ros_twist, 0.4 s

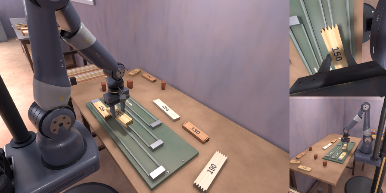R 326 54 89, 2 0 -100, -99 -13 -2, 44. Base. Camera 41 -514 590, 52 66 -54, 80 -60 2

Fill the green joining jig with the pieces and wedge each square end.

twist: {linear: {x: -0.057, y: -0.040, z: -0.027}, angular: {x: 0.00, y: 0.01, z: -0.28}}
gripper: {position: 0.034}
cmd_vel: {linear: {x: 0.000, y: 0.000}, angular: {z: 0.000}}
